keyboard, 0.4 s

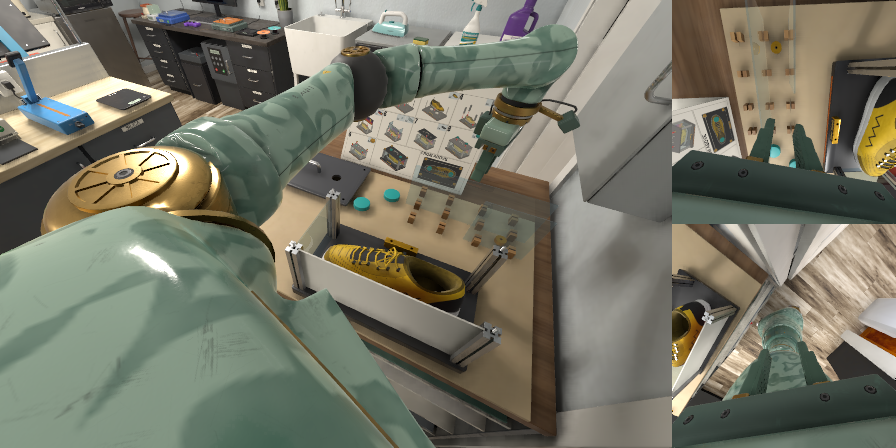R 242 225 -66, 0 100 -1, 39 0 -92, 38. L 312 345 446, 0 100 -1, -68 -1 -73, 26. Base. Head 57 49. Camera 1411, 0 76 65, 100 0 0

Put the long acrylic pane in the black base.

L> d30 f19 w22 q12
